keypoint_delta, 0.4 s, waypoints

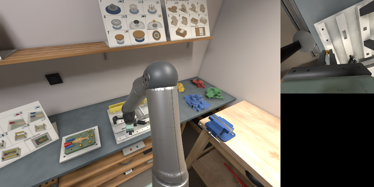R -69 673 451, -1 100 0, -13 0 99, 12. Base. Camera 1604, 0 60 80, 100 0 0

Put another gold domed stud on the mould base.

R345482500495499513511499489 B500500500
